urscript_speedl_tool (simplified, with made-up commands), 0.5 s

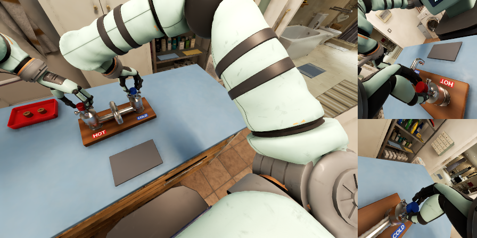R -156 320 379, 1 100 0, 62 0 79, 28, tips 13 19 105, 21 60 106, 6 59 105. L -309 321 282, 0 100 0, -99 0 -11, 28, tips 14 -20 104, 20 -60 105, 5 -61 105. Base. Camera 465, 7 79 60, 100 -8 0

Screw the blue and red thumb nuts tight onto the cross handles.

right: speedl(in_tool([0.000, -0.001, 0.000, 0.00, 0.01, -1.90]), a=5)
right: rq_move(146)
right: set_thumb([0.000, 0.002, 0.000])
right: set_index([-0.002, -0.001, 0.000])
right: set_middle([0.000, 0.000, 0.000])
left: speedl(in_tool([0.001, 0.000, 0.001, 0.00, 0.00, -1.92]), a=5)
left: rq_move(146)
left: set_thumb([-0.002, 0.000, 0.000])
left: set_index([0.002, 0.003, 0.000])
left: set_middle([0.000, 0.000, 0.000])
set_base([0.000, 0.000, 0.000])
